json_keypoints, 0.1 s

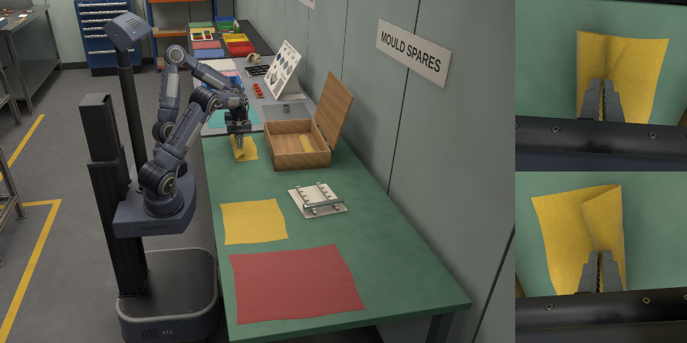R 389 211 42, 0 0 -100, -100 -5 0, 4. L 382 329 40, 0 0 -100, 100 5 0, 4. Base. Camera 314 -1564 948, 8 86 -51, 99 -10 -2
{"right": {"points": [389.2, 211.5, 162.2, 400.9, 211.6, 42.2, 376.9, 210.3, 42.3]}, "left": {"points": [382.4, 328.9, 159.8, 393.9, 329.5, 39.8, 370.0, 328.3, 39.9]}, "base": [0.0, 0.0, 0.000]}

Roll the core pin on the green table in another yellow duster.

{"right": {"points": [377.4, 211.2, 171.4, 390.7, 211.5, 51.4, 363.7, 210.0, 51.5]}, "left": {"points": [371.3, 328.3, 168.9, 384.7, 329.1, 48.9, 357.7, 327.8, 48.9]}, "base": [0.1, 0.0, 0.000]}
